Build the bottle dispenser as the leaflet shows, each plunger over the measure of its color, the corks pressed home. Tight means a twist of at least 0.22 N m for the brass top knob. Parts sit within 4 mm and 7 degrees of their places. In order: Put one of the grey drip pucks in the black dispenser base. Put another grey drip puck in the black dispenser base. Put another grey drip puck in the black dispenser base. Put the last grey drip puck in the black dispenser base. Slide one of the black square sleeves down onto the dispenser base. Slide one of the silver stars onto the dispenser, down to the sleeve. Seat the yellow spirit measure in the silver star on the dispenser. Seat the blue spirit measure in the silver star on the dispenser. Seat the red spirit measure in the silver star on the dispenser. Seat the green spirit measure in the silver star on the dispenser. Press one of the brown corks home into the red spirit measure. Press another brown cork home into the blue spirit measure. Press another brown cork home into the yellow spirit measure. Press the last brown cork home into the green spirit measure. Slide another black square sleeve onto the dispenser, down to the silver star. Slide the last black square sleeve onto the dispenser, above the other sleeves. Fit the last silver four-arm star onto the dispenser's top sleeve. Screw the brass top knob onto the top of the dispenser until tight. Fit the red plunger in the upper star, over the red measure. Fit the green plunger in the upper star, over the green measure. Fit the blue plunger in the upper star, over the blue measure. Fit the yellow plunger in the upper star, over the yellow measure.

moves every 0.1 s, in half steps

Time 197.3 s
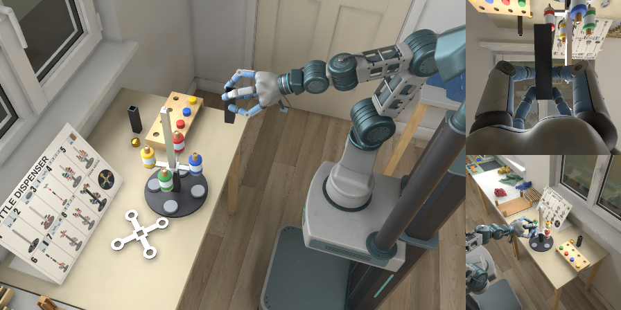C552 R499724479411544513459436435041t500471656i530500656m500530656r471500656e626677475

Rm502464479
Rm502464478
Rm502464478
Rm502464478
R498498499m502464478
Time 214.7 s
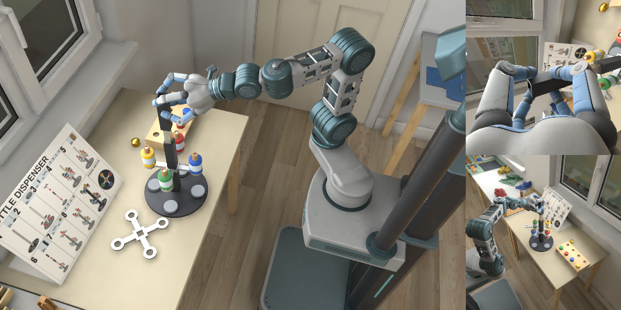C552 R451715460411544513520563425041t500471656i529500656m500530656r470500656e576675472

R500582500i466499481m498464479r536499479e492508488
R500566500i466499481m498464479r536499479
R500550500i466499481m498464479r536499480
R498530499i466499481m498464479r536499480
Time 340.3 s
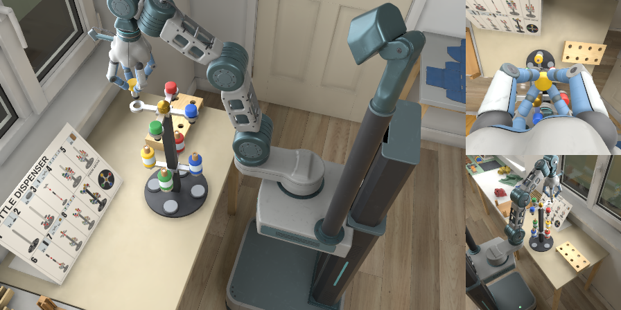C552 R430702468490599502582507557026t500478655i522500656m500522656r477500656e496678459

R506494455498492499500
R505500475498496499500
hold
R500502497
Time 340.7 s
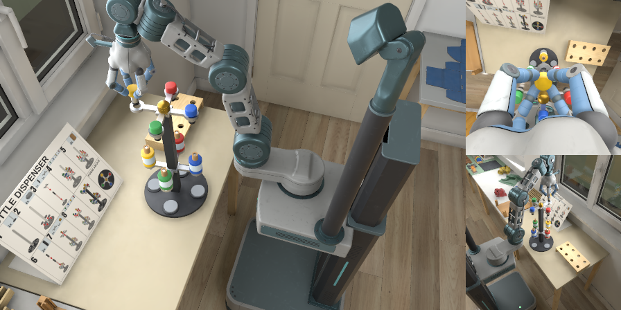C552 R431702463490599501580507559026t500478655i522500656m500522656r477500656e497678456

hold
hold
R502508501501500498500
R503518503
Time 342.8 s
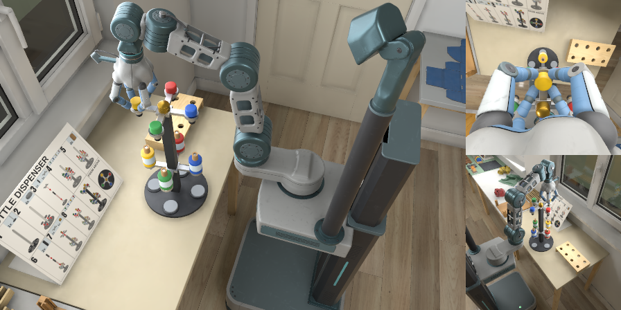C552 R431714464491600502581506559035t500473655i527500656m500527656r473500656e504676456

Rt500494502i507500501m500506501r494500501
Ri503500501
Ri501500501m500502501
hold
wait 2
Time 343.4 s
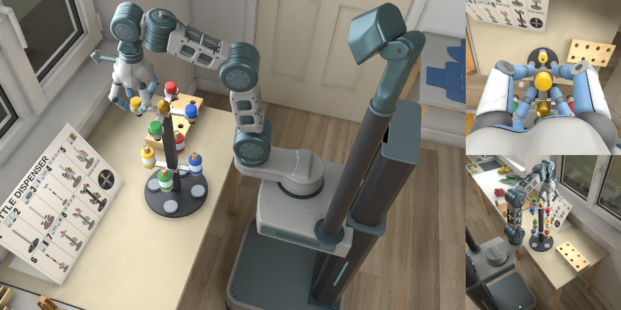C552 R431714464491600502581506559047t500467657i533500657m500533657r468500657e504676456

R500484500
R500466503
R505460519
R512462541
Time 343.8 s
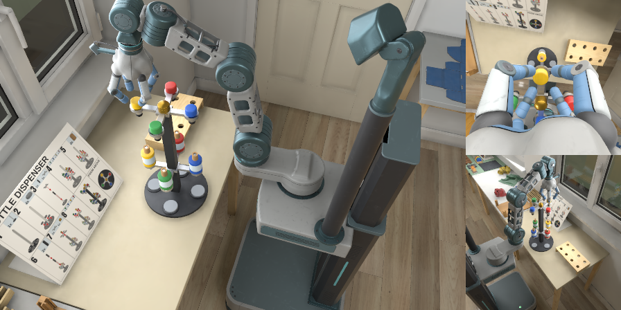C552 R432708466491600502580506559047t500467657i533500657m500533657r468500657e501676457

R522470570
R528480588
R533490598
R539496597
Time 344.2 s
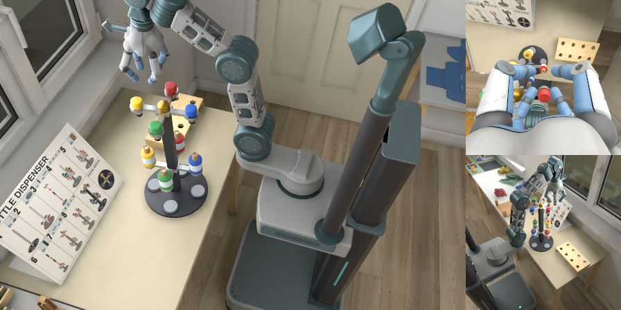C552 R438704485491600502580506559047t500467657i533500657m500533657r468500657e502677464

R553506590
R563516581e558492530
R573526568
R577532558
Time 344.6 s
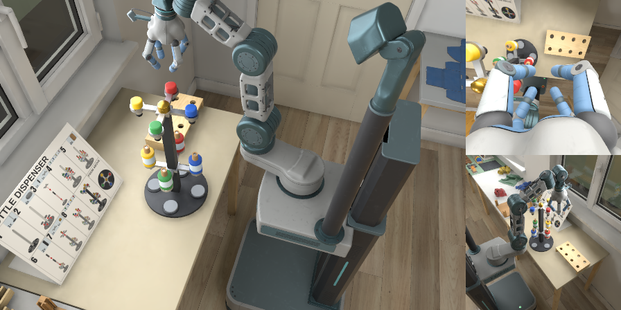C552 R452708501491600502580506559047t500467657i533500657m500533657r468500657e513675470

R571532543
R560530534
R544522526
R530514517
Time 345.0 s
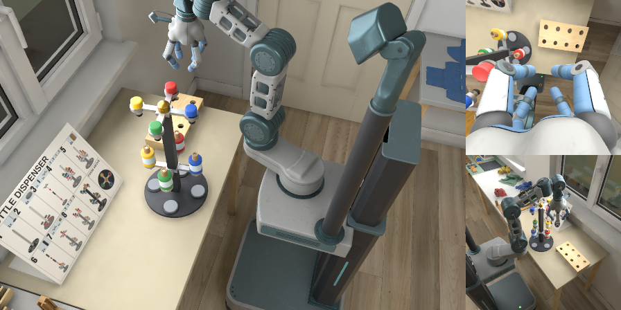C552 R464714508491600502580506559047t500467657i533500657m500533657r468500657e525675470

R514506509
hold
hold
hold
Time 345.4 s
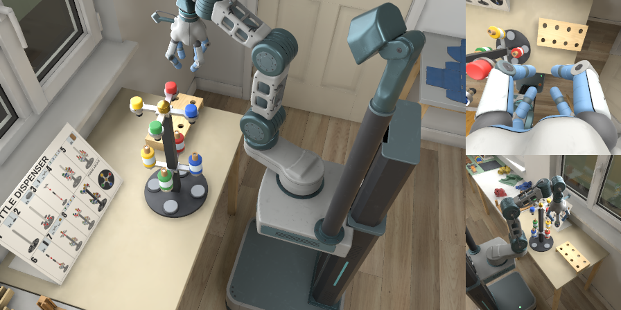C552 R465714509491600502581506559047t500467657i533500657m500533657r468500657e526675470

hold
hold
hold
hold
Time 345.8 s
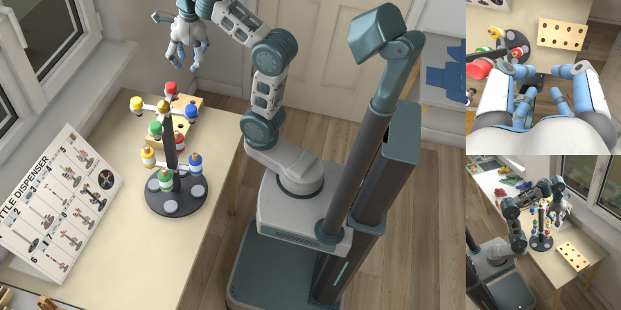C552 R465714509491600502581506559047t500467657i533500657m500533657r468500657e526675470

hold
hold
hold
hold
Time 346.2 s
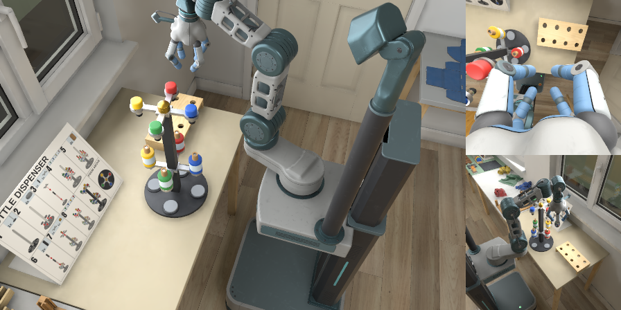C552 R465714509491600502581506559047t500467657i533500657m500533657r468500657e526675470

done
